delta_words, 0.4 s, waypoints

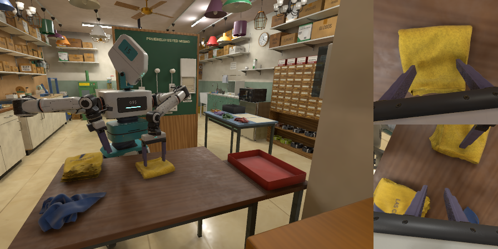R -409 355 901, 19 97 15, 62 0 -78, 43. L -181 458 976, 0 100 0, -81 0 -59, 103. Base. Camera 1306, 0 24 97, 100 0 0

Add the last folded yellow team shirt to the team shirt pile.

R right 2 down 1 away 2 tipnear 1 cw 1 open 3 L right 2 up 19 away 5 tipnear 1 cw 7 close 8 B500500500
